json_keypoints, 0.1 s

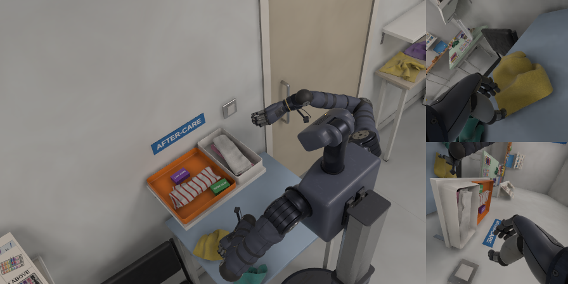R 521 -96 551, 85 22 -47, -25 97 0, 37, tips 14 21 124, 21 73 125, 4 73 125, -13 74 121, -27 75 109. L 372 282 35, 0 3 -100, -34 -94 -3, 40, tips 15 -19 124, 21 -74 125, 4 -74 126, -13 -75 122, -27 -76 109. Base. Camera -460 776 1763, 60 -37 -71, -63 -77 -13
{"right": {"points": [419.0, -122.6, 608.2, 528.4, -123.3, 551.3, 514.0, -68.4, 551.3], "thumb": [14.4, 21.0, 124.3], "index": [21.1, 72.6, 125.1], "middle": [3.6, 73.0, 125.2], "ring": [-12.8, 73.9, 121.5], "little": [-27.5, 75.2, 109.5]}, "left": {"points": [371.6, 278.0, 155.4, 361.6, 253.2, 34.6, 382.3, 309.8, 36.3], "thumb": [15.1, -19.2, 124.4], "index": [21.3, -74.5, 125.3], "middle": [4.1, -74.3, 125.6], "ring": [-12.6, -74.9, 121.9], "little": [-27.1, -76.4, 109.4]}, "base": [0.0, 0.0, 0.000]}

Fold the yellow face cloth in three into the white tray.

{"right": {"points": [419.1, -122.6, 608.3, 528.5, -123.3, 551.4, 514.1, -68.3, 551.4], "thumb": [14.5, 20.7, 124.3], "index": [21.1, 72.7, 125.0], "ring": [-12.8, 74.0, 121.4], "little": [-27.5, 75.4, 109.5]}, "left": {"points": [372.7, 279.6, 142.3, 363.0, 255.0, 21.5, 383.5, 311.3, 23.3], "thumb": [15.3, -19.0, 124.4], "middle": [4.1, -74.4, 125.6], "ring": [-12.6, -75.0, 121.8], "little": [-27.2, -75.8, 109.4]}}
